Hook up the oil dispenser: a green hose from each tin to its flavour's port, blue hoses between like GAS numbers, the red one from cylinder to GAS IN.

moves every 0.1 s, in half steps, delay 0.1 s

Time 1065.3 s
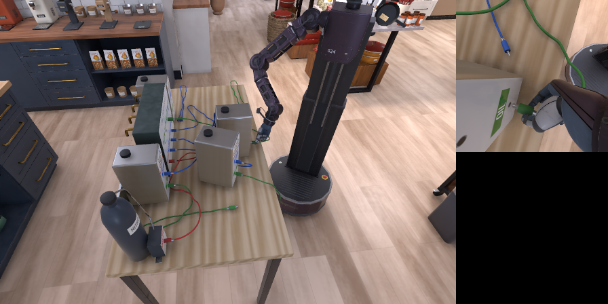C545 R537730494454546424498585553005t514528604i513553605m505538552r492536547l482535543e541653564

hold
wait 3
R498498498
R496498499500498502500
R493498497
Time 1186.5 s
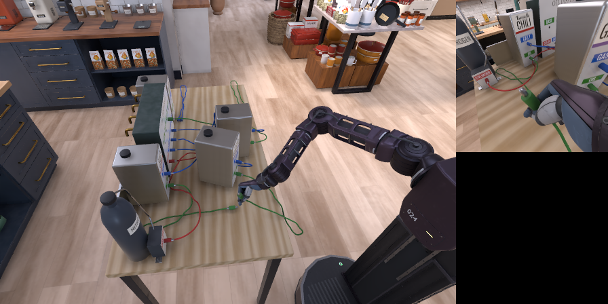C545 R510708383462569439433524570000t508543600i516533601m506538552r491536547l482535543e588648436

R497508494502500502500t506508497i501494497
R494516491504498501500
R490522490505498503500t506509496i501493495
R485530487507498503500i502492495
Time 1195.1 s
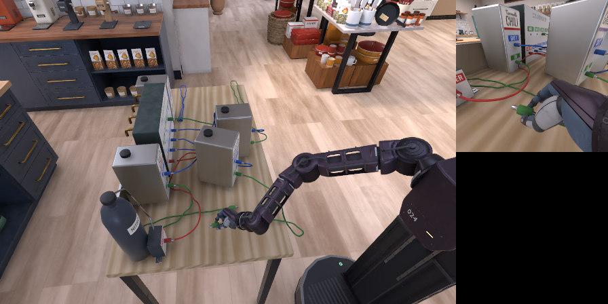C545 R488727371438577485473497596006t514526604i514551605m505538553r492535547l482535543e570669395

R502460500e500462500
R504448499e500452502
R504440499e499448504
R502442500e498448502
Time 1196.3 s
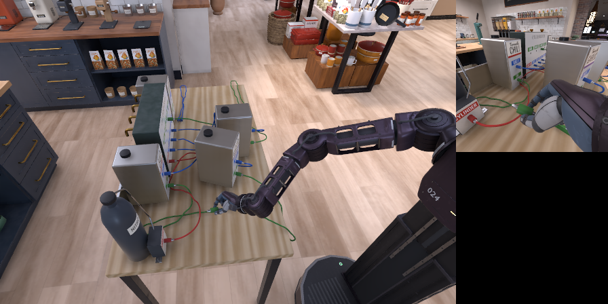C545 R488698371438577485473497596006t515526604i514551605m505538553r492536547l482535543e569641395

R504464499e501460494
R502480498
hold
hold
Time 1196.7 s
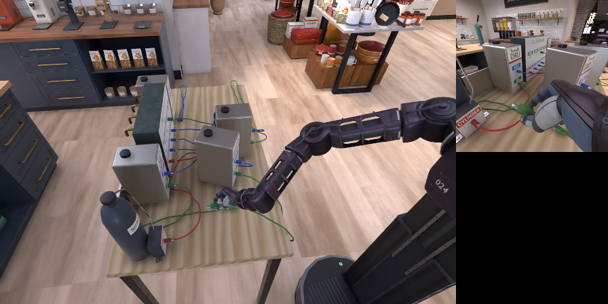C545 R488692371438577485473497596006t515526604i514551605m505538553r492536547l482535543e570634394

R502496500
hold
hold
hold
hold
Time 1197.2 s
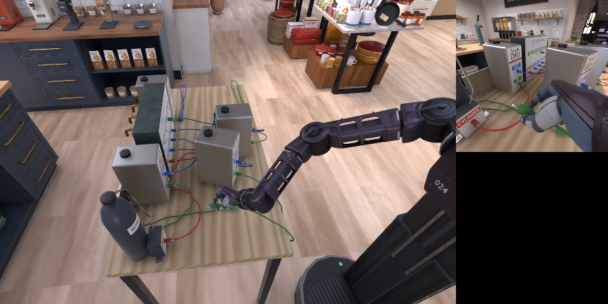C545 R488692371438577485473497596006t515526604i514551605m505538553r492536547l482535543e570634395

Rt501513496
R502496502
R500490508498500500500
R496478521492498500500e500480531
R495466536485496499500e502466553
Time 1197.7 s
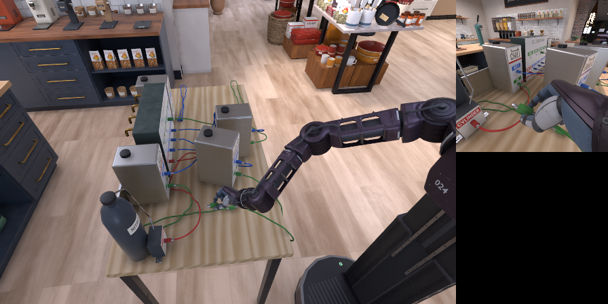C545 R488692372438577484473498596006t516526604i514551605m505538553r492536547l482535543e570633395

R498454551480496500500e506454572
R504446562473494499500i502486495e515448587
R514440571467494500500t501517494i502483493e529442600
R529438576463496499500t502520493i503480492e543438606
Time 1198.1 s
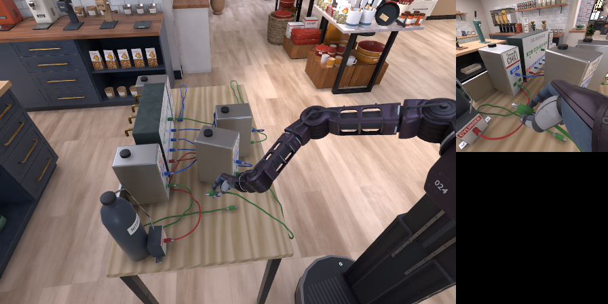C545 R487684381439574472470511595006t516526604i514551605m505538553r492536547l482535543e571625409

R546436579459496498500t502523491i504478490e558432611
R563438575455496496500t502526489i505475488e576434612
R578442568453498497500t502528487i506473485e589446603
R592448554455500496500e597456591
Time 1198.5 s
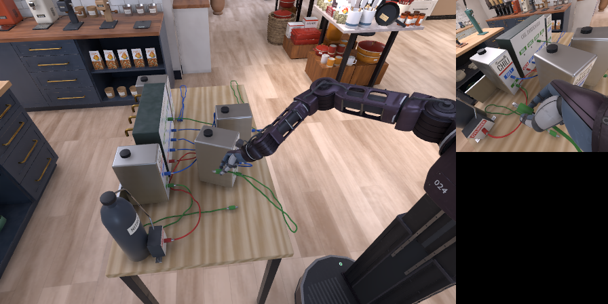C545 R495671396441564451468537587005t517527604i513551605m505538552r492536547l482535543e582612431

R599452538457500498500t501528487i506472485e605468580
R599460520459500498500e604484566
R591464507465502499500e595492549
R581470497471502499500
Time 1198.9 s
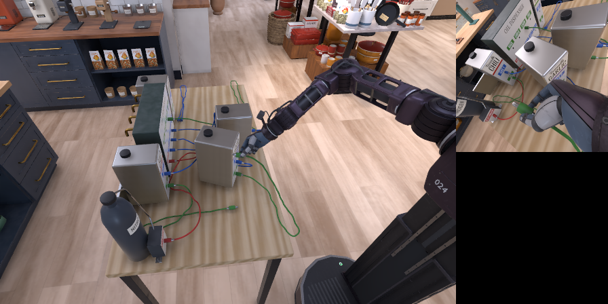C545 R514661405441547435469562573005t517527604i513550605m505538552r492536547l482535543e602606447

R564476492477500498500
R545482489485500499500
R523490492492500500500
Rt499526488i505474486
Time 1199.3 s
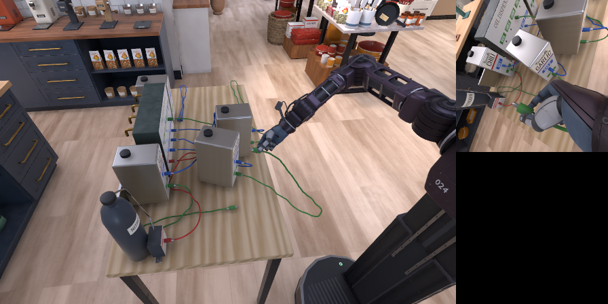C545 R527656404440537429471573562005t517527604i513550605m505538552r492536547l482535543e616605452

Rt499523490i505476488
Rt498515495i503484494
Rt498512496i502487495
hold
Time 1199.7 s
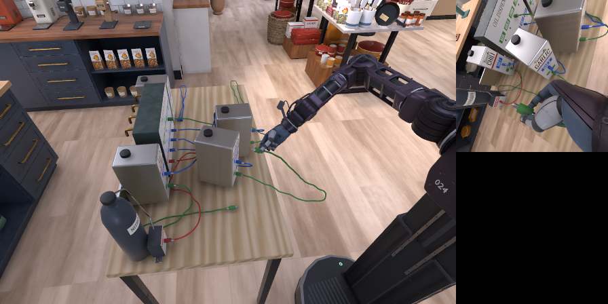C545 R528655404440535428471574561005t516526604i513550605m505538552r492536547l482535543e617605453

hold
hold
R499500496
hold
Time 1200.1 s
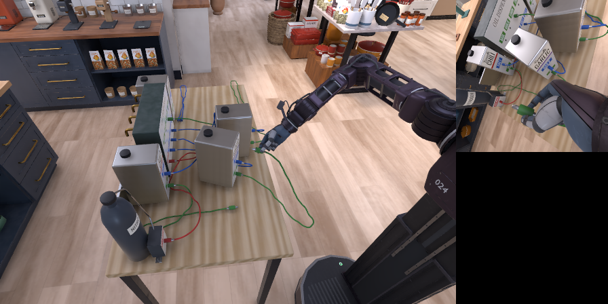C545 R528655404440535428471574561006t513526604i513551605m505538552r492536547l482535543e617605453

Rt502513496
hold
hold
hold
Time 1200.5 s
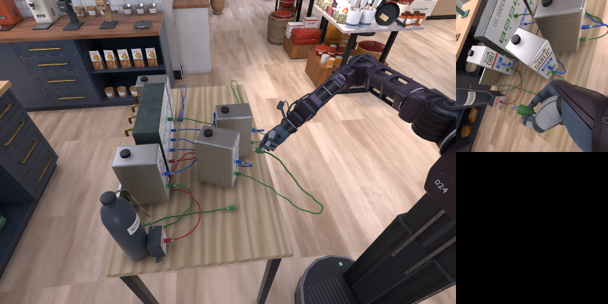C545 R528655403440536428471574561006t514526604i513551605m505538552r492536547l482535543e617605453

hold
hold
hold
hold
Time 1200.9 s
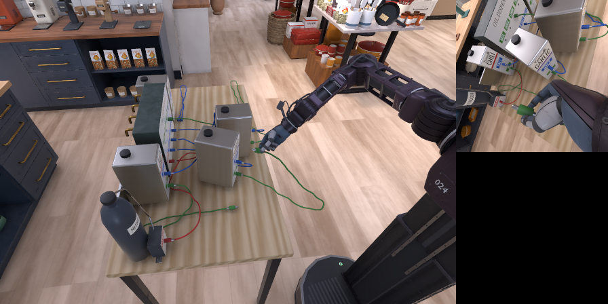C545 R528655403440536428471574561006t514526604i513551605m505538552r492536547l482535543e617605453

hold
hold
hold
Rt503513496
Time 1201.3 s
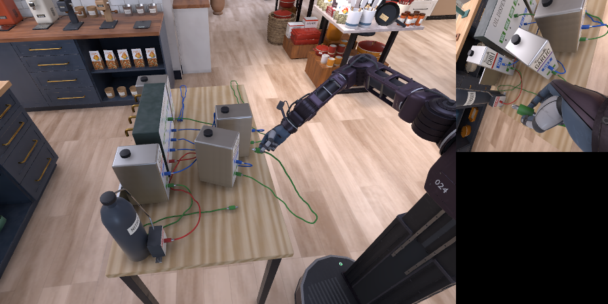C545 R528655403440536428471574561006t514526604i513551605m505538552r492536547l482535543e617605453

hold
hold
hold
hold
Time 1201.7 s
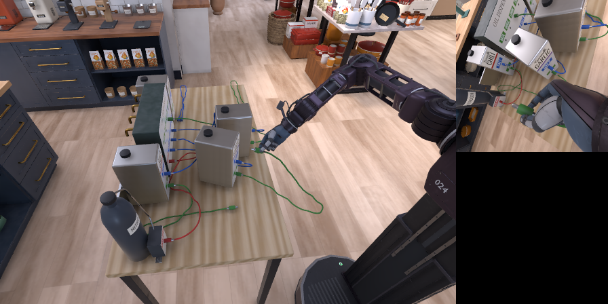C545 R528655403440536428471574561006t515526604i513551605m505538552r492536547l482535543e617605453

hold
hold
hold
hold
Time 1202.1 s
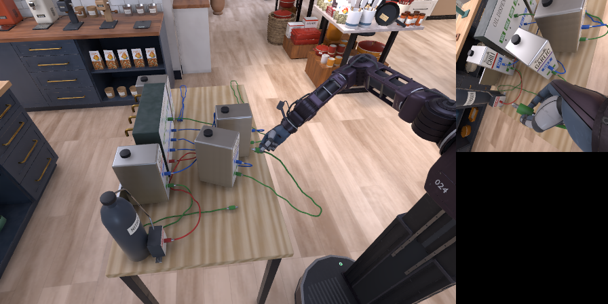C545 R528655403440536428471574561006t516526604i513551605m505538552r492536547l482535543e617605453

hold
hold
hold
Rt500513496
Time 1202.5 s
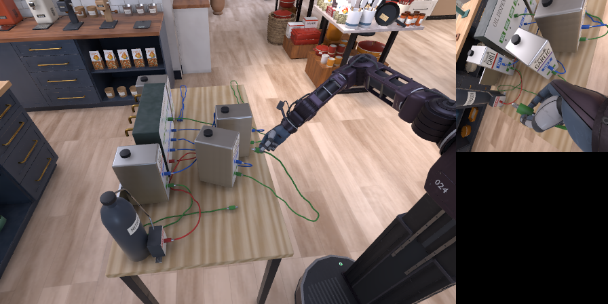C545 R528655403440536428471574561006t516526604i513551605m505538552r492536547l482535543e617605453

hold
hold
hold
hold
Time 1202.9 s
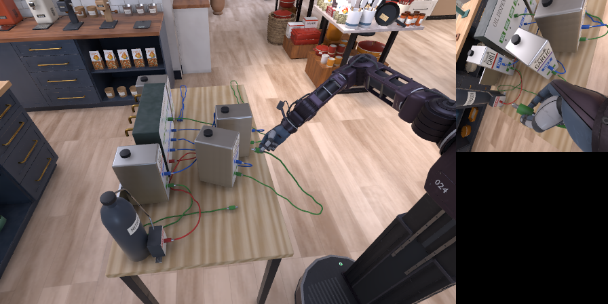C545 R528655403440535428471574561006t515526604i513551605m505538552r492536547l482535543e617605453

hold
hold
hold
hold
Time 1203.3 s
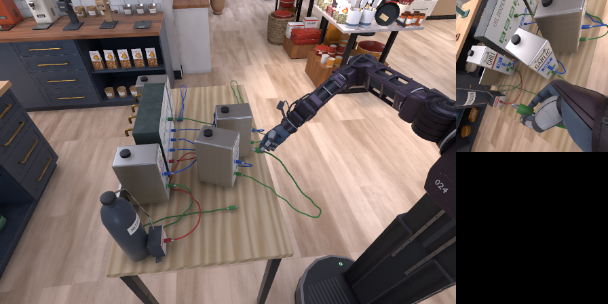C545 R528655403440535428471574561006t515526604i513551605m505538552r492536547l482535543e617605453

hold
hold
hold
hold
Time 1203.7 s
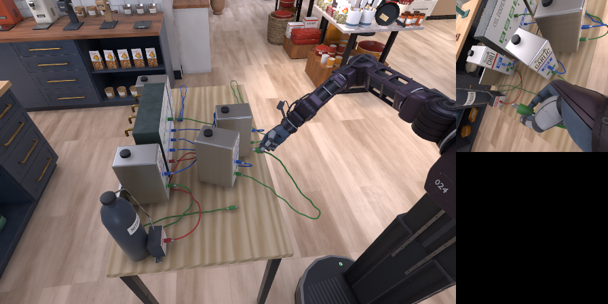C545 R528655403440535428471574561006t515526604i513551605m505538552r492536547l482535543e617605453

hold
hold
hold
hold
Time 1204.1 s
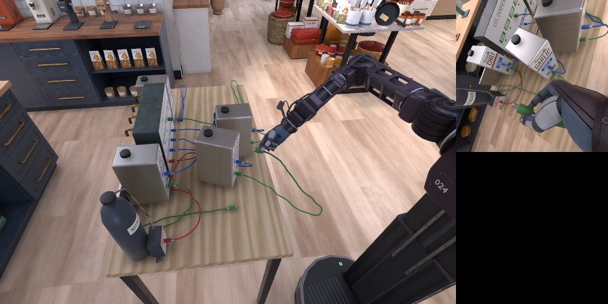C545 R528655403440535428471574561006t515526604i513551605m505538552r492536547l482535543e617605453

hold
hold
B497496502
B493488504
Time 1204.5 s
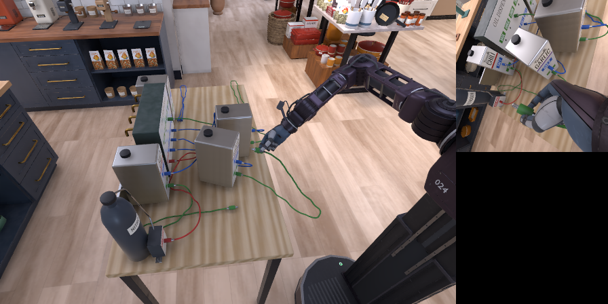C545 R528655403440535428471574561006t515526604i513551605m505538552r492536547l482535543e617605453

B488479508
B484472511
B479464513
B475458515
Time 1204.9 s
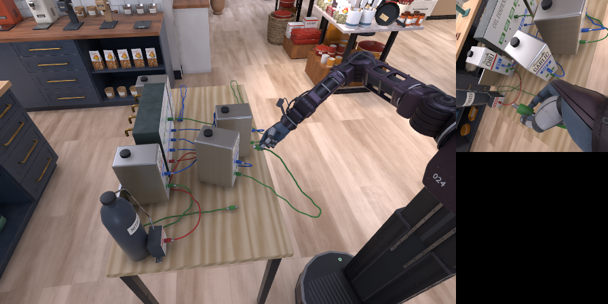C545 R529655409442536427470574560006t515526604i513551605m505538552r492536547l482535543e617605460

B473453518
B471449519
B469445520
B468445521
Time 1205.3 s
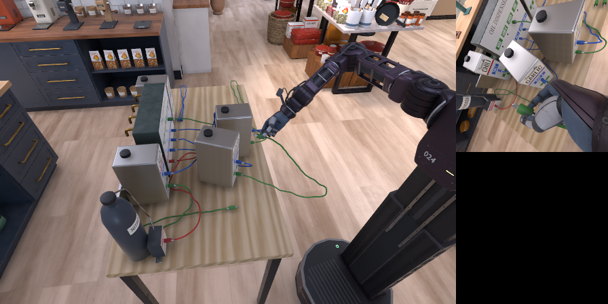C545 R532655424445536424467574559006t515526604i513551605m505538552r492536547l482535543e616605480

B468444521
B469446520
B471449519
B473454517
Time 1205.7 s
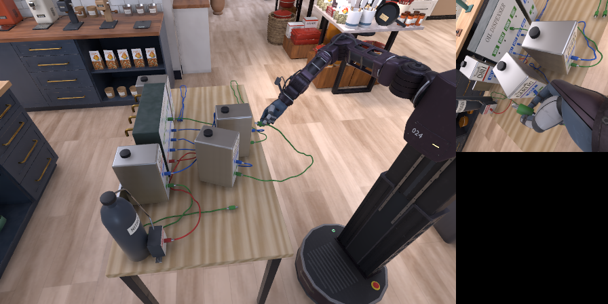C545 R533655443450535421463574556006t515526604i513551605m505538552r492536547l482535543e615605503

B475458516
B480465513
B484472511
B488480507
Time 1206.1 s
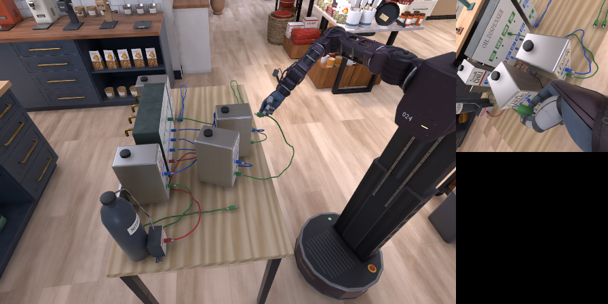C545 R534655457454535419460574554006t515526604i513551605m505538552r492536547l482535543e612605521

B493488504
B499495502
B507496500
B517491500
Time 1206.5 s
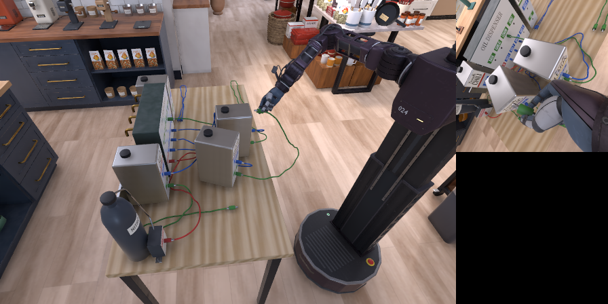C545 R534655461455535418459574554006t515526604i513551605m505538552r492536547l482535543e611605526

B528483500
B537477500
B544473500
B550469500
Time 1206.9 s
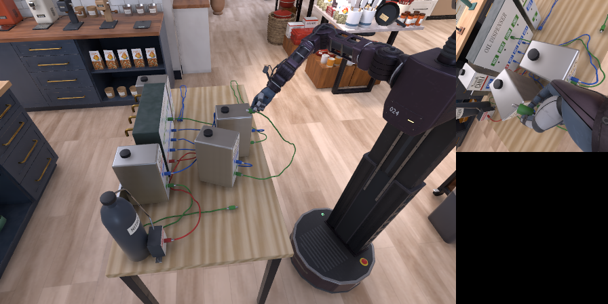C545 R522655462455535418459574554006t515526604i513551605m505538552r492536547l482535543e599605527

B553467501
B556466501
B556466500
B555466500
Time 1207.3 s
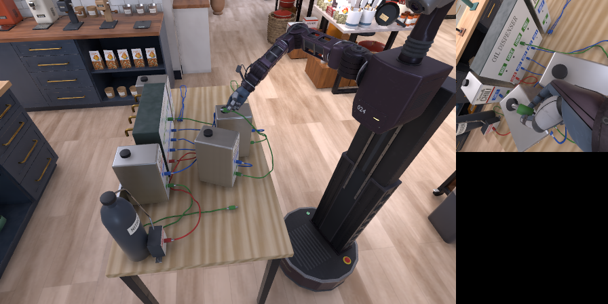C545 R495655464455536418459574554006t515526604i513551605m505538552r492536547l482535543e573605530

B551468500
B546472500
B539476500
B531481501
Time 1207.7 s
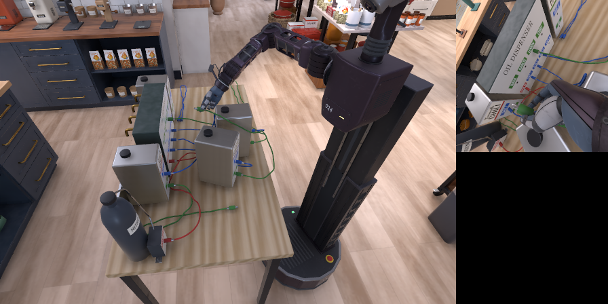C545 R469656466455536418460574554006t515526604i513551605m505538552r492536547l482535543e547605532

B521487501
Rt500514496i503485495 B511494500
Rt500517494i503482492
Rt501520493i504479491
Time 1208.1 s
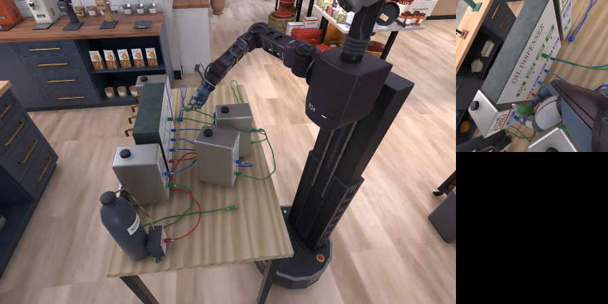C545 R457656467456536418460574554006t515526604i513551605m505538552r492536547l482535543e535605533

Rt502523491i505477489
Rt502526489i505475487
Rt503529487i506473485
hold
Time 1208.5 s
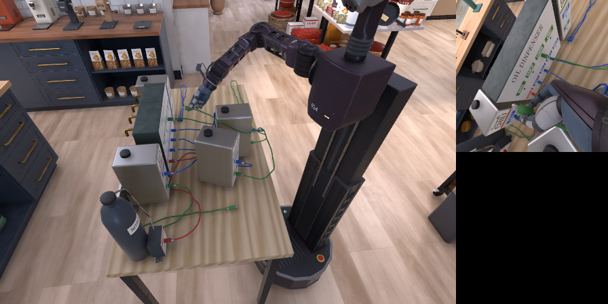C545 R459655467455535418459574554006t514526604i513550605m505538552r492536547l482535543e535605533

hold
hold
hold
hold
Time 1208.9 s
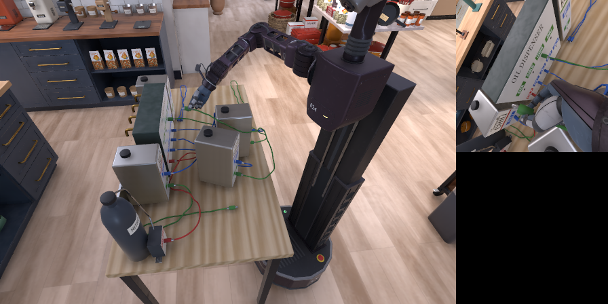C545 R458655467455536418459574554005t515526604i513550605m505538552r492536547l482535543e535605533

hold
hold
hold
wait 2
R498504500
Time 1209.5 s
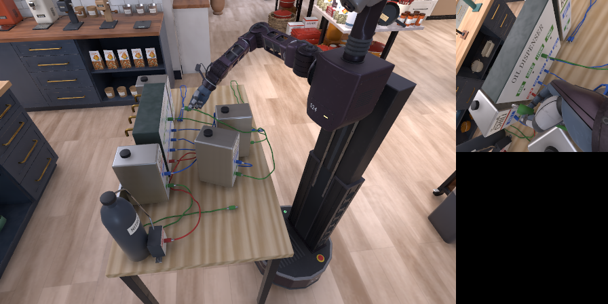C545 R458655467455536418459574554005t515526604i513550605m505538552r492536547l482535543e535605533

R494510503502500498500
R491518508501500496500
R486524511501500494500
R481532516502502491500t502521492i504479491
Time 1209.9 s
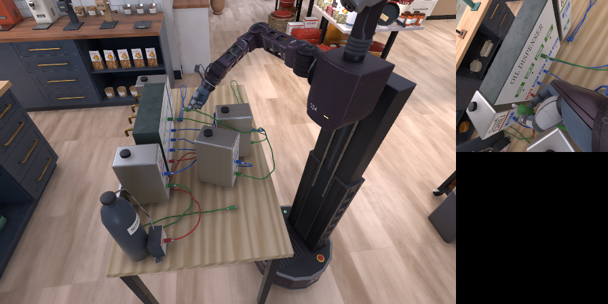C545 R457657468456536418460574554005t515526604i513550605m505538552r492536547l482535543e534605532

R477538519504502491500t501513496i502487495
R472546524504500489500
R469554528504502487500t501513496
R467560529504502487500
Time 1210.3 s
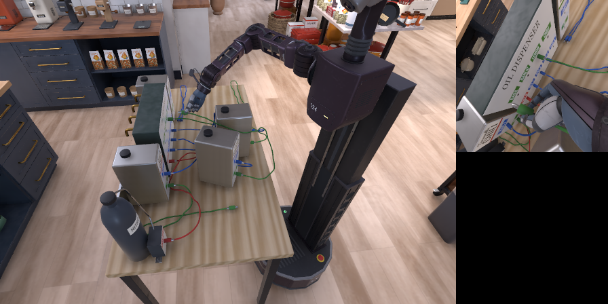C545 R452665472458541419466576556006t515526604i513550605m505538552r492536547l482535543e530606530

R469562528506504487500t501517495i503484494
R470564526506506487500t501520493i503482492
R474566523506508487500t501523491i504479490
R476566521506508487500t502525489i505476488
